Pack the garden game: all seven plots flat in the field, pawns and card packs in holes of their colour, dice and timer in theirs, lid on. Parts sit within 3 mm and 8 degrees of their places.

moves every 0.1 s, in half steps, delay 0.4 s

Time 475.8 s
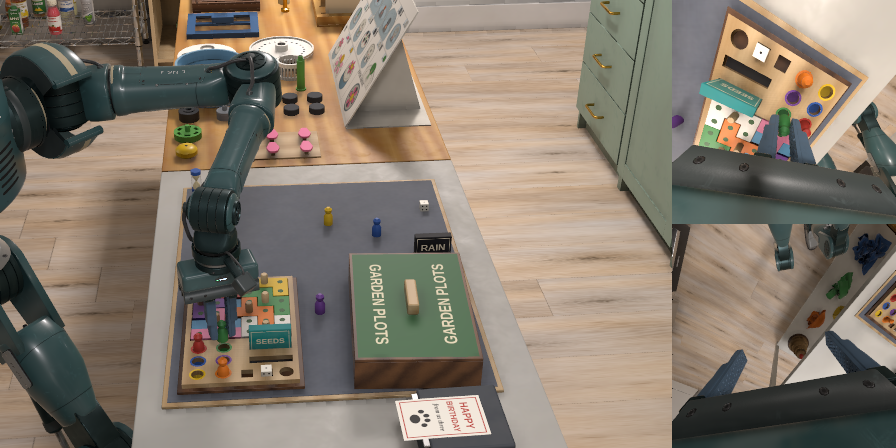C532 R383679487500600499563500577110e313636460 L456736548500600500406500467016e466665621

L500506500
L500510500
L500512500
L500514500
L500512500
L500508500
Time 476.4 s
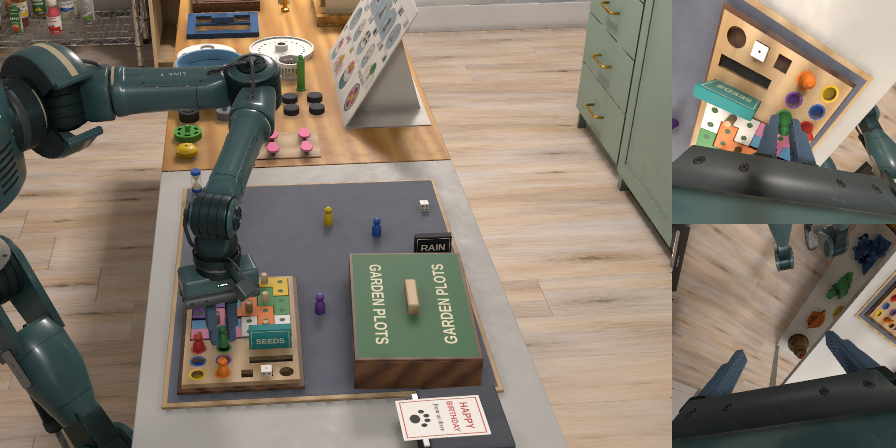C532 R383679487500600499563500577110e313636460 L456737548500600500406500467016e466665621

hold
hold
L500500500499500502510
hold
hold
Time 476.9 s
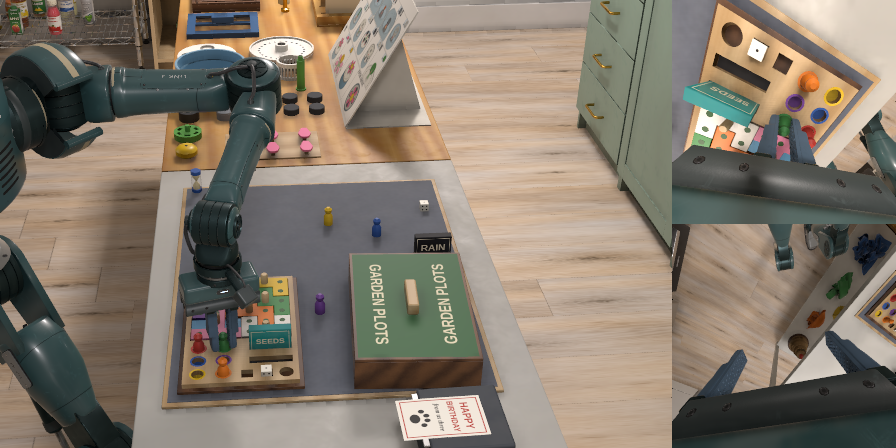C532 R383679487500600499563500577110e313636460 L456740548500600500406500467016e466667621

hold
L500496500
L500482500
L502464501
L507442506
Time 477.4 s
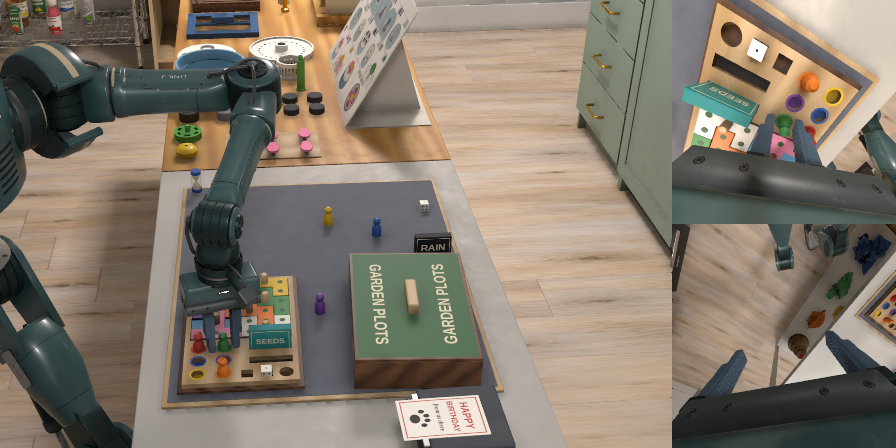C532 R383679487500600499563500577110e313636460 L456740548499600499406499467026e466667621

L519430514
L545446532e495476544
L570476552e493490558
L583492563500500500500e490498560
L583500563
